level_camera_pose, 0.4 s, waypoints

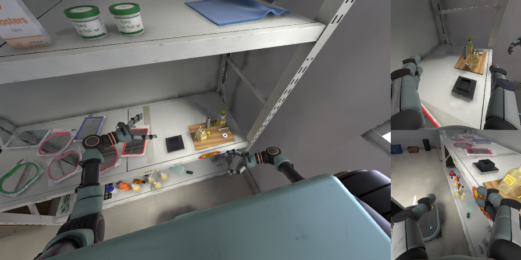R 184 715 290, -92 40 1, -2 -7 100, 78, tips 0 -48 145, 12 47 146, -12 47 146. L -255 552 425, 74 25 63, 61 14 -78, 126, tips 0 75 145, 12 -74 147, -12 -74 147. Base. Camera 833, 0 81 59, 100 0 0
R546679323408540501498493600078t500500500i500500500m500500500 L436638356574525563561514422126t500500500i500500500m500500500 B500500500

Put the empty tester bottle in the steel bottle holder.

R546679323408540500497493600078t500499501 B503451621
